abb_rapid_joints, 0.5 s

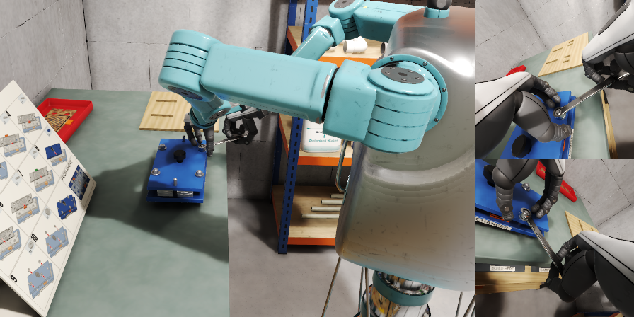R joints 94 36 -118 111 35 -65 102, 499 -155 43, 0 0 -100, 100 -8 0, 0, tips 17 40 106, 20 52 108, 6 44 68. L joints 101 9 -125 85 44 -28 94, 549 -53 69, -1 -23 -97, -90 42 -9, 44, tips 15 -15 124, 24 -75 125, 7 -75 125. Torso joints 316. Base. Camera -35 855 635, 41 -77 -49, -87 -49 5
T_ROB_R: MoveAbsJ [94.1,36.2,-118.1,111.5,34.8,-65.4,101.9], vmax, fine, tool0;
T_ROB_R: g_MoveTo 0.0;
T_ROB_R: Set_thumb [17.3,40.0,105.6];
T_ROB_R: Set_index [20.1,51.8,107.9];
T_ROB_R: Set_middle [6.5,44.0,67.8];
T_ROB_L: MoveAbsJ [100.7,8.6,-125.4,84.7,43.8,-27.9,94.0], vmax, fine, tool0;
T_ROB_L: g_MoveTo 44.3;
T_ROB_L: Set_thumb [14.9,-15.2,124.0];
T_ROB_L: Set_index [23.8,-74.5,125.0];
T_ROB_L: Set_middle [6.7,-74.5,125.0];
Set_torso [315.8];
Set_base [0.0,0.0,0.0];

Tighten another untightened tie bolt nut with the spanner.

T_ROB_R: MoveAbsJ [94.3,36.3,-118.1,111.7,34.9,-65.5,101.9], vmax, fine, tool0;
T_ROB_R: g_MoveTo 0.2;
T_ROB_R: Set_thumb [18.1,41.1,105.3];
T_ROB_R: Set_index [19.6,49.9,106.9];
T_ROB_R: Set_middle [6.5,44.0,68.0];
T_ROB_L: MoveAbsJ [100.5,9.8,-123.0,85.6,45.4,-29.5,90.9], vmax, fine, tool0;
T_ROB_L: g_MoveTo 40.9;
T_ROB_L: Set_thumb [15.0,-18.2,124.1];
T_ROB_L: Set_index [23.7,-74.9,125.0];
T_ROB_L: Set_middle [6.6,-74.8,124.6];
Set_torso [315.0];
